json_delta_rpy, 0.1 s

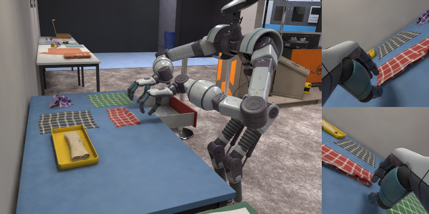R 707 -143 913, 45 -2 -89, 89 -1 45, 28, tips 22 34 153, 30 82 155, 6 83 155. L 712 86 914, 44 1 -90, -90 -1 -44, 28, tips 22 -34 153, 30 -82 155, 6 -83 154. Base. Camera 1196 1431 1433, -37 -87 -33, -93 38 4

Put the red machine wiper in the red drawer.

{"right": {"position": {"x": 2.1, "y": 0.8, "z": 1.9}, "rotation": {"roll": -0.7, "pitch": 0.8, "yaw": 3.5}, "grip": 0.28, "thumb": {"thumb_x": 0.1, "thumb_y": -3.5, "thumb_z": -0.2}, "index": {"index_x": 0.0, "index_y": 4.2, "index_z": 0.0}, "middle": {"middle_x": 0.1, "middle_y": 2.7, "middle_z": -0.2}}, "left": {"position": {"x": 5.4, "y": -0.5, "z": 0.7}, "rotation": {"roll": 0.3, "pitch": 1.1, "yaw": -3.5}, "grip": 0.28, "thumb": {"thumb_x": 0.1, "thumb_y": 4.1, "thumb_z": 0.0}, "index": {"index_x": 0.0, "index_y": -3.5, "index_z": 0.7}, "middle": {"middle_x": 0.0, "middle_y": -3.8, "middle_z": 0.0}}}
